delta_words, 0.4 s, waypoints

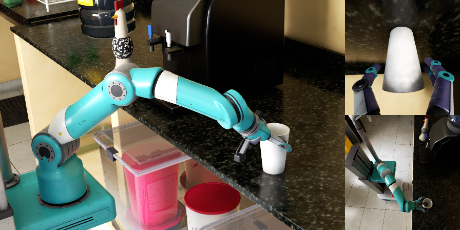R 215 677 1316, 51 68 53, -72 0 69, 87, tips 0 -52 123, 10 50 124, -10 50 124. Camera 758, -2 41 91, 100 6 0

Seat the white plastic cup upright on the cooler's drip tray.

R right 8 down 10 away 9 tipaway 0 open 1t500500499i500501500m500501500
